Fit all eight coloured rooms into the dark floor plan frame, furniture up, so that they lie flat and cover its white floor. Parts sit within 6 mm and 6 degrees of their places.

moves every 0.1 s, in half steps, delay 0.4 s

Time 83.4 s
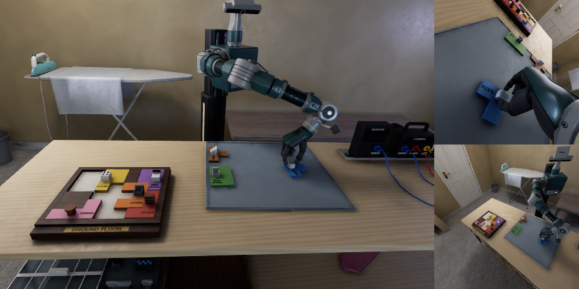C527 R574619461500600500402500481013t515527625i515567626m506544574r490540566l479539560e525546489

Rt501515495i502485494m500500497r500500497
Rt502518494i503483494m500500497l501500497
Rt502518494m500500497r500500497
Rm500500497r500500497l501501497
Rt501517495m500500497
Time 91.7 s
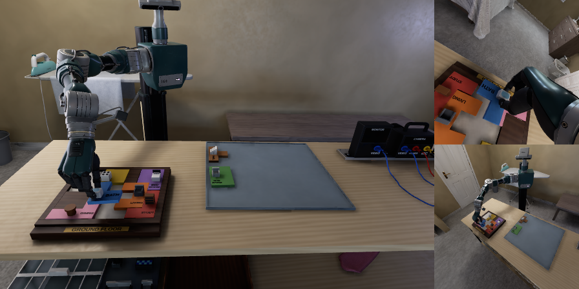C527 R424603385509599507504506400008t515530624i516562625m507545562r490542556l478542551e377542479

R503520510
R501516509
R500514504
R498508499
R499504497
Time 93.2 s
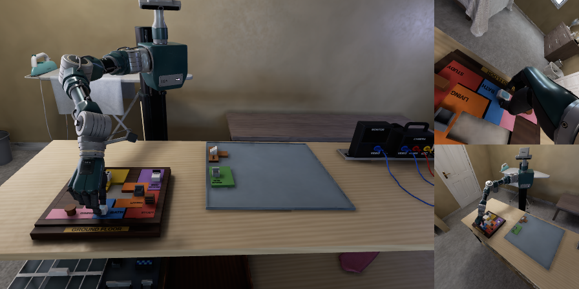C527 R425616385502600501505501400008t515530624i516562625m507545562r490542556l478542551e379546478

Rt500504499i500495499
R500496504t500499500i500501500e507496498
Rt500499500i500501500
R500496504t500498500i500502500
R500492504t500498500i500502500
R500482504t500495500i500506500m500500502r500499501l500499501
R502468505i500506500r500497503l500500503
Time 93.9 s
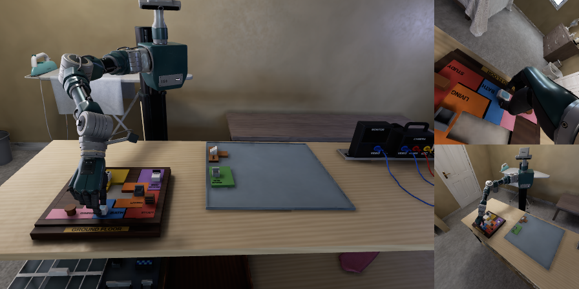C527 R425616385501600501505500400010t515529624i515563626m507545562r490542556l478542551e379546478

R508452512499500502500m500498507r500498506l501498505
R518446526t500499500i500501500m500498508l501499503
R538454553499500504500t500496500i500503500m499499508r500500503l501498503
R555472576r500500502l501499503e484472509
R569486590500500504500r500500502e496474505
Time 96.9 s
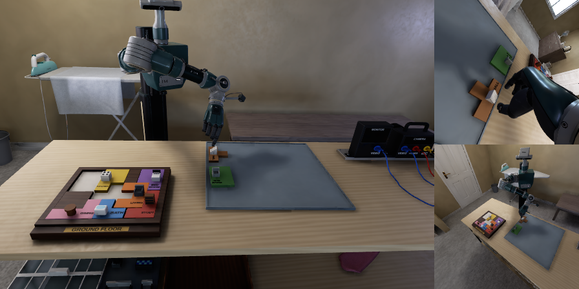C527 R500611483482598499504500400023t515520624i515573626m506543574r490540566l479539559e433531485

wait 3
R500498500
hold
R500500500
hold
R501500503
hold
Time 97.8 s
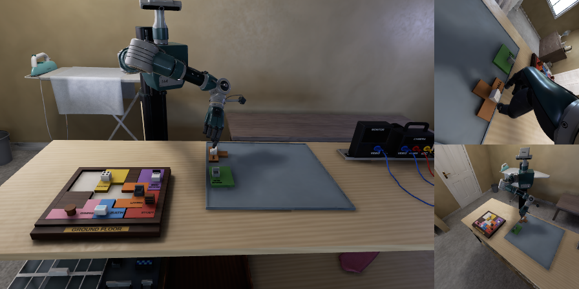C527 R500612483482598499504500400023t515520624i515573626m506543574r490540566l479539559e435532485

R501504503
R500512500
R500524500
R500530500500502500500e510514502
R499532504t500505500i500493500
R500524504
R500516504t500505500i500493500
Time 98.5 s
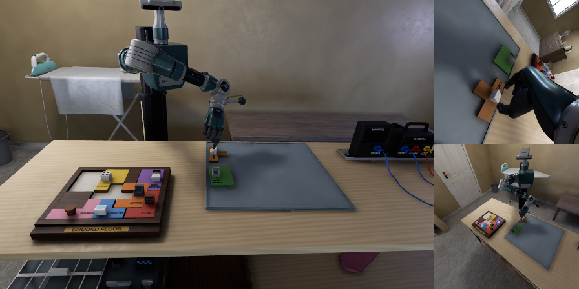C527 R500614483482598499504500400023t515520624i515573626m506543574r490540566l479539559e435533485

R502508501t500505500i500493500
Rt500504500i500493500
R499500502t500502500
Rt501506498i501492497
Rt501513496i502487495m500500497r500500498l500500498
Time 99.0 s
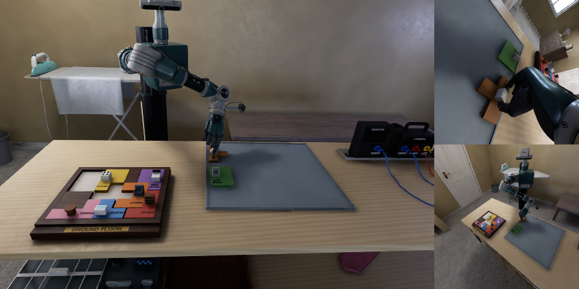C527 R500620483482598499503500400015t515525624i516567626m506543574r490540566l479539559e436536485

Rt502519494i503483493r500500497l501500497
Rm500500497
Rm500500497r500500497l501501497
R501496503t501517495m500500497r500500497
R501484503m500500497l500500498
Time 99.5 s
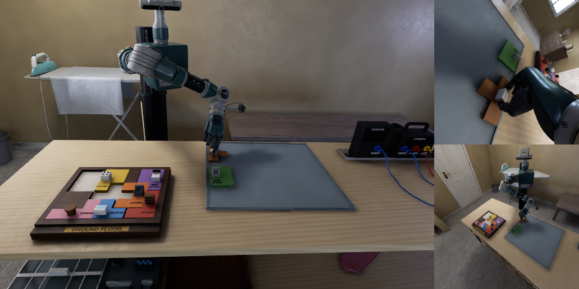C527 R500621482482598499503500400012t515526624i516562625m506543573r490540565l479539559e437537485

R499468502m500500497r500500497l500500498
R496446499500498500500
R492430493500494500500m500500497r500501497l500501498
R473424475501482498500e440450488
R453428455499472497500
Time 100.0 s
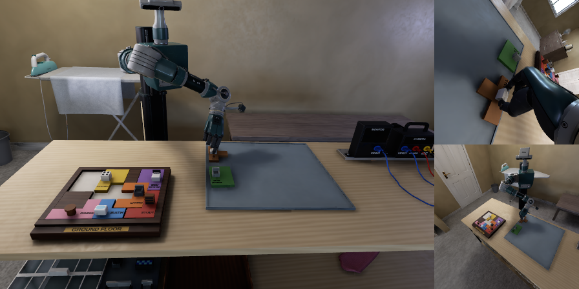C527 R500620482482598499503500400011t515527624i516562625m506544568r491540561l479540555e436536485

R437446440500464496500m500501498r499501499l500501499
R434468437501460496500
R433486434501460496500e374502483
R434494432501460496500t502517495r500502499l500501499e375508491
R435498435501460496500e377516498
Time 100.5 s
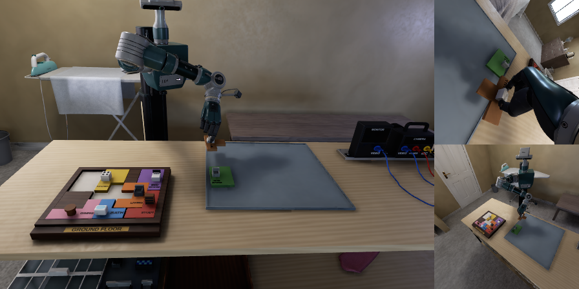C527 R495604477483599498514500401011t515527624i516562625m506544564r491540557l479540552e425526483

R433498434501460496500e383524505
R433498434501460496500e387528511
R432498432501460496500e397526517
R434496432501460496500
R433496434501460496500
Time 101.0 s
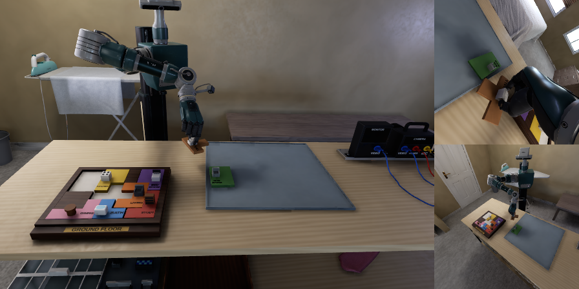C527 R479600460488599494547501412011t515527624i516562625m506545563r490543556l478542551e393526479

R433498434503458499500
R432498432503458499500
R434498432503460499500
R434498432501460498500
R434498432503458499500
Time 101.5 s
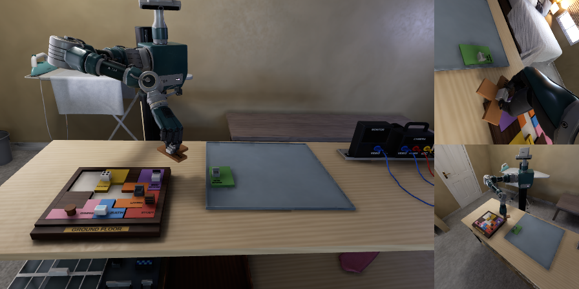C527 R462600443493600493574501432011t515527624i516562625m506545563r490543556l478542551e369533483

R432498432503458499500
R433500434503458499500e523516485
R435502435503458499500
R439506436502460501500
R440512439504462501500
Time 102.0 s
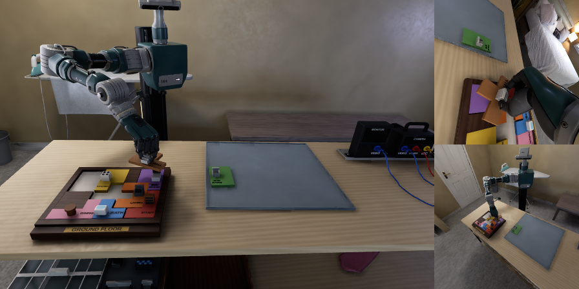C527 R445600425496600495592501462011t515527624i516562625m506545563r490543556l478542551e360540486

R453526455502470501500
R468540471500480500500
R483544489
R493536497499498502500
R499518504499500502500
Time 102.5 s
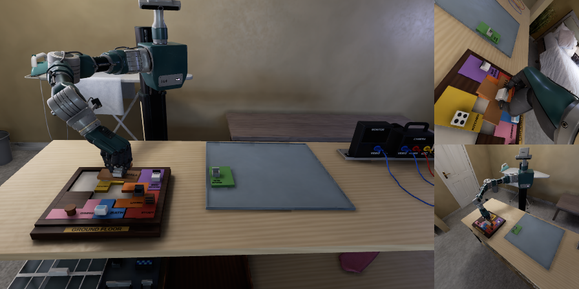C527 R429602409499600497600501495011t515527624i516562625m506545563r490543556l478542551e370545481

R500506504
R500498504
hold
hold
hold
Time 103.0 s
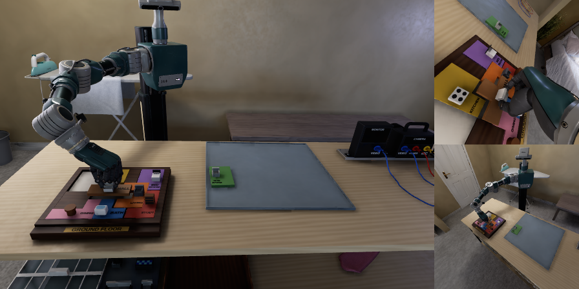C527 R425611404499600498600501504011t515527624i516562625m506545563r490543556l478542551e378551478

hold
R502496505
R502496507
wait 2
Rt503517496
hold
R500498504503500499500
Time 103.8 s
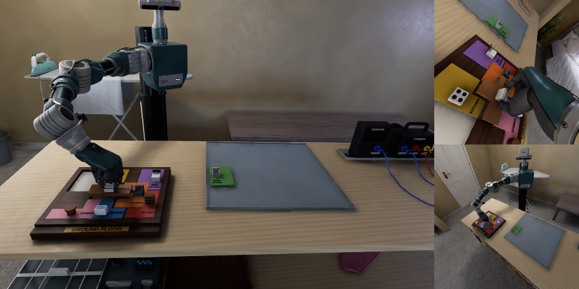C527 R425611404498600498600502504011t515527624i516562625m506545563r490543556l478542551e377551478

R502502507507500498500
R502506507507500498500
R502508507504500500500
R500508504
R500508504
